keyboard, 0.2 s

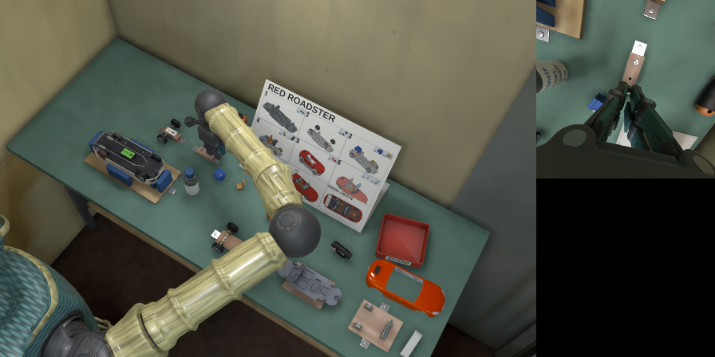R -139 1531 984, -1 100 1, 53 0 85, 8. Camera 2355, 1 87 50, 100 -1 0

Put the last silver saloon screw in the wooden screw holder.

> a5 f12 w3
